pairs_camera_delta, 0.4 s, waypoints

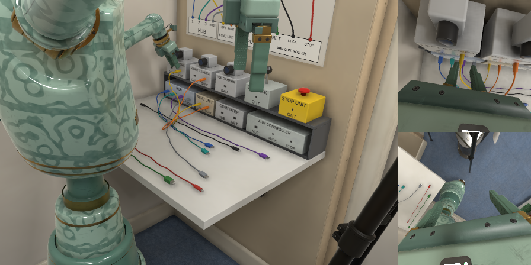R 79 -99 590, -4 90 42, 10 43 -90, 110. L -107 -300 1586, 35 66 66, 63 36 -69, 27. Base. Camera 611, 4 -90 -43

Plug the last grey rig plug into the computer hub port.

R: position x=+0 y=+0 z=+0 | L: position x=+20 y=+6 z=-92 rotation rx=-0.9 ry=+14.2 rz=+6.9 grip=+3 | base forward=+0 left=+0 turn_left=+0.0
